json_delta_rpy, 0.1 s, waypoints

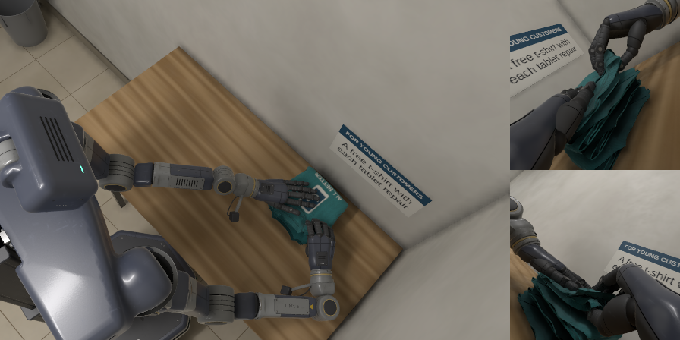R 547 -285 876, 48 66 -57, 34 46 82, 3, tips 17 42 122, 22 60 126, 5 60 125, -13 56 122, -28 55 109. L 556 -185 813, 40 -38 -83, -60 58 -55, 29, tips 55 -104 75, 26 -141 100, 5 -153 101, -18 -145 97, -40 -124 84. Base. Camera 96 -394 2163, 31 25 -92, 79 -61 10

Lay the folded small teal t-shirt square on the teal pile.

{"right": {"position": {"x": 1.2, "y": 1.3, "z": 4.0}, "rotation": {"roll": 0.0, "pitch": 0.1, "yaw": 0.0}, "grip": 0.00, "thumb": {"thumb_x": 0.0, "thumb_y": 5.0, "thumb_z": -2.0}, "index": {"index_x": -2.0, "index_y": -7.0, "index_z": -2.0}, "middle": {"middle_x": -1.0, "middle_y": -3.0, "middle_z": -1.0}, "ring": {"ring_x": 1.0, "ring_y": 3.0, "ring_z": 0.0}, "little": {"little_x": 0.0, "little_y": 5.0, "little_z": 0.0}}, "left": {"position": {"x": -0.1, "y": -0.8, "z": -1.4}, "rotation": {"roll": 0.0, "pitch": -0.2, "yaw": -0.5}, "thumb": {"thumb_x": -0.2, "thumb_y": 0.1, "thumb_z": 0.3}, "index": {"index_x": 0.3, "index_y": -2.5, "index_z": -3.6}, "middle": {"middle_x": -0.1, "middle_y": -0.5, "middle_z": 0.6}, "ring": {"ring_x": 0.0, "ring_y": 0.0, "ring_z": 0.1}, "little": {"little_x": -0.2, "little_y": -1.1, "little_z": -0.8}}, "base": {"forward": -0.4, "left": 0.2, "turn_left": 0.0}}
